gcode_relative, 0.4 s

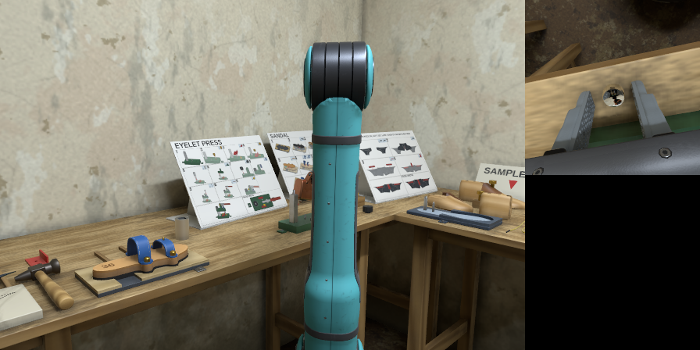R 209 -452 14, 0 0 -100, 34 94 0, 40. Camera -189 782 386, 46 -87 -17, -89 -46 0

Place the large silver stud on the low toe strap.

G91 G1 X-0.2 Y0.1 Z-0.5 A0.2 B-0.4 C-0.2 S0.0
